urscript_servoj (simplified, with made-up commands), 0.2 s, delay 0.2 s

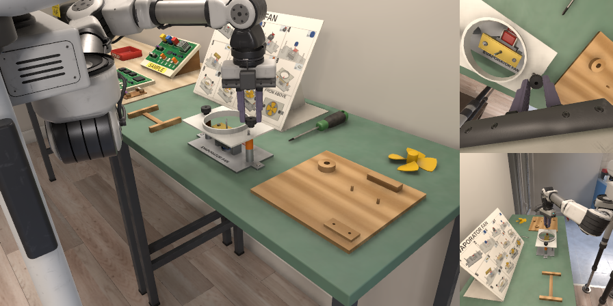R joints -72 105 75 128 69 92 -108, 595 25 111, 0 0 -100, 75 -66 0, 24. Torso joints 584. Base. Camera 96 -648 483, 48 73 -48, 82 -57 -6
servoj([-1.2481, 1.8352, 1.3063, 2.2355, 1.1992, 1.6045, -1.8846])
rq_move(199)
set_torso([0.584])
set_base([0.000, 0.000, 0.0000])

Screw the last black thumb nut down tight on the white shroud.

servoj([-1.2683, 1.8337, 1.3159, 2.2475, 1.2070, 1.5935, -1.8620])
rq_move(215)
